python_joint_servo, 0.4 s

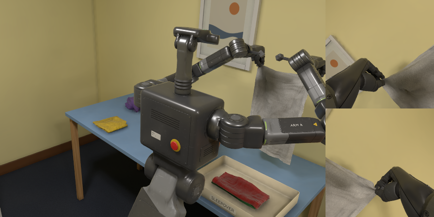R joints 95 51 -59 105 -135 76 -131, 580 -254 1332, 57 -2 -82, 82 -3 57, 0, tips 15 38 124, 21 50 126, 4 48 124, -12 47 121, -28 49 109. L joints 90 10 -54 92 21 -93 53, 588 -1 1332, 58 -2 -81, -81 3 -58, 0, tips 15 -38 125, 22 -53 126, 4 -52 126, -13 -47 122, -28 -49 109. Torso joints 360. Base. Camera -838 -694 1721, 67 63 -40, 70 -71 3
right.servo_j([1.658, 0.890, -1.037, 1.829, -2.358, 1.331, -2.281])
right.gripper.move(0.000)
right.move_thumb(0.015, 0.038, 0.124)
right.move_index(0.021, 0.050, 0.126)
right.move_middle(0.004, 0.048, 0.124)
right.move_ring(-0.012, 0.047, 0.121)
right.move_little(-0.028, 0.049, 0.109)
left.servo_j([1.577, 0.173, -0.943, 1.609, 0.367, -1.621, 0.932])
left.gripper.move(0.000)
left.move_thumb(0.015, -0.038, 0.125)
left.move_index(0.022, -0.053, 0.126)
left.move_middle(0.004, -0.052, 0.126)
left.move_ring(-0.013, -0.047, 0.122)
left.move_little(-0.028, -0.049, 0.109)
torso.move(0.360)
base.move(0.000, 0.000, 0.000)

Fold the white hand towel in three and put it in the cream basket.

right.servo_j([1.651, 0.902, -1.039, 1.842, -2.345, 1.340, -2.284])
right.move_thumb(0.019, 0.069, 0.109)
right.move_index(0.019, 0.032, 0.117)
right.move_middle(0.005, 0.041, 0.121)
left.servo_j([1.569, 0.170, -0.945, 1.615, 0.374, -1.638, 0.931])
left.move_thumb(0.019, -0.073, 0.109)
left.move_index(0.019, -0.031, 0.117)
left.move_middle(0.005, -0.043, 0.121)
